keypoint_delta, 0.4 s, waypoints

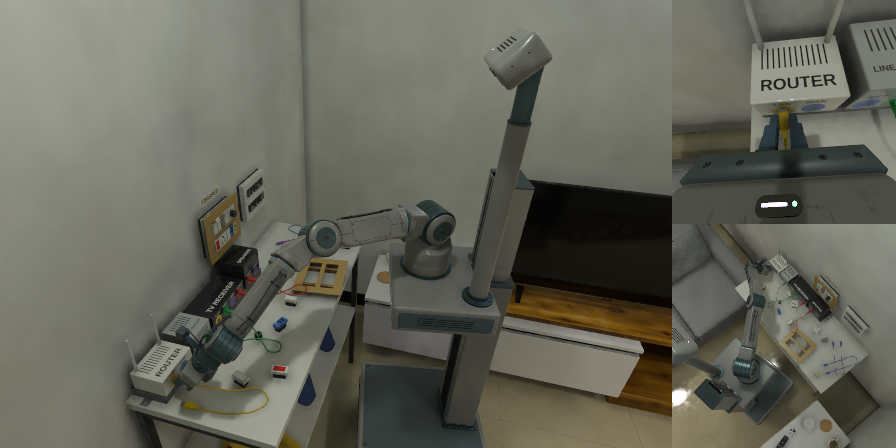R -397 900 725, -64 75 17, 27 1 96, 14. Camera 961, 1 51 86, 100 -1 0

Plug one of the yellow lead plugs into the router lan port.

R486501505501498511494499485
